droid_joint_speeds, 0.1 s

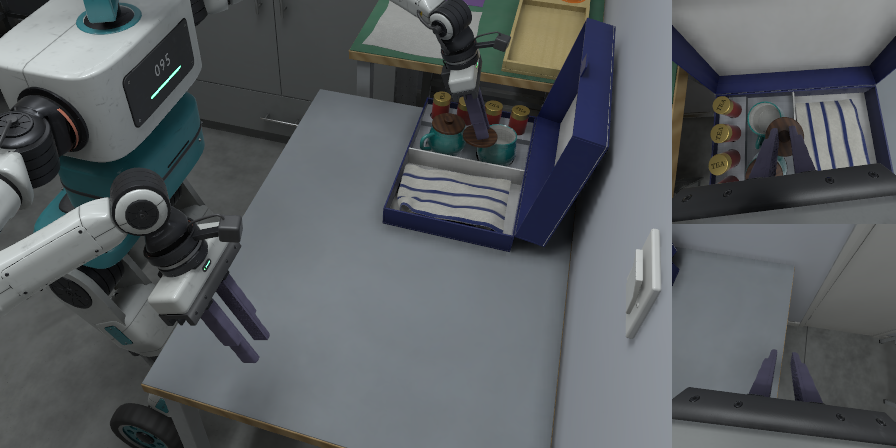R joints 82 80 -61 122 -97 89 41, 451 -360 220, 42 1 -91, 0 -100 -1, 26. L joints 100 43 -108 70 -92 64 35, 659 338 114, 36 4 -93, 10 -100 0, 20. Torso joints 315. Base. Camera 717 -773 945, -23 65 -72, 95 32 -1

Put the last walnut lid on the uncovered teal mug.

[0.00, 0.01, 0.00, 0.00, 0.00, -0.01, -0.01, 0.80, -0.06, -0.04, 0.04, -0.38, 0.06, 0.03, -0.19, 1.00, 0.000, 0.000, 0.000, 0.00]
